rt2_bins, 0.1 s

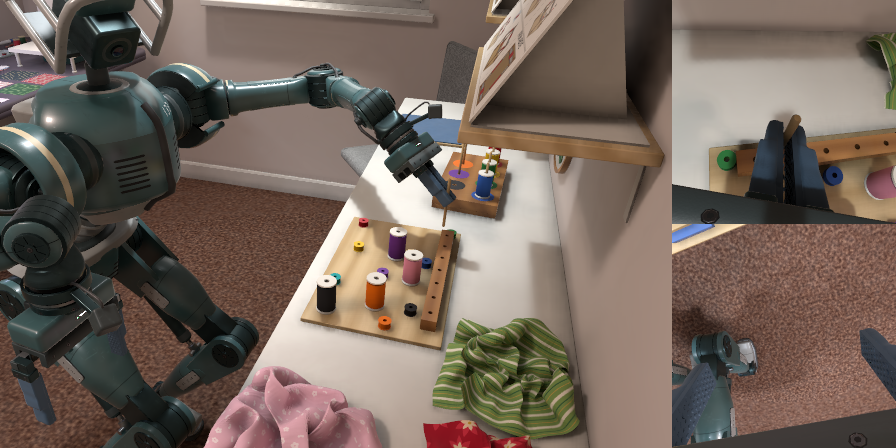R 336 -423 60, 0 0 -100, 0 -100 0, 110. L 660 134 113, 75 -17 -64, -21 -98 0, 4. Base. Camera 793 -769 571, -31 81 -50, 93 37 3

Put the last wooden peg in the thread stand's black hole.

0 128 128 128 128 128 128 0 125 146 127 128 128 128 255 128 128 128
